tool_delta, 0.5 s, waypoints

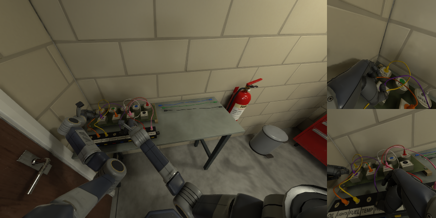R -253 536 427, -78 61 15, 17 -1 98, 11, tips 17 29 106, 18 65 108, 6 43 74, -10 41 66, -22 40 59. L -450 511 533, 38 62 68, 87 1 -50, 11, tips 17 -28 106, 18 -65 107, 6 -44 74, -10 -40 65, -22 -39 58. Base. Camera 624, 0 66 75, 100 0 0

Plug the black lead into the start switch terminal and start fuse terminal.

R528533404501483496499t499500500i500499500m500500500r500500500l500500500 L560519460490485525499t500499500i500501500m500500500r500500501l501500501 B500500500
